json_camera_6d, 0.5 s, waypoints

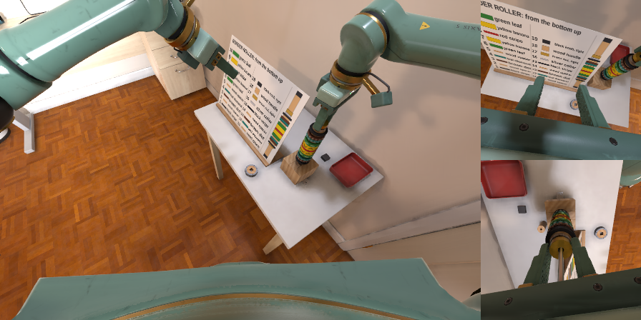R 218 -102 483, 0 53 85, -75 56 -35, 31. L -35 -228 449, 53 8 84, 57 70 -43, 48. Base. Camera 1329, 0 -53 -85
{"right": {"position": [0.218, -0.102, 0.483], "rotation": [0.664, 0.634, -0.397, -0.748, 0.563, -0.352], "gripper": 0.031}, "left": {"position": [-0.035, -0.228, 0.449], "rotation": [0.624, -0.712, -0.322, 0.573, 0.697, -0.431], "gripper": 0.048}, "base": [0.000, 0.000, 0.000]}

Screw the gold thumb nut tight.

{"right": {"position": [0.218, -0.101, 0.484], "rotation": [0.664, 0.634, -0.397, -0.748, 0.562, -0.352], "gripper": 0.046}, "left": {"position": [-0.035, -0.228, 0.449], "rotation": [0.624, -0.712, -0.321, 0.573, 0.697, -0.431], "gripper": 0.048}, "base": [0.000, 0.000, 0.000]}
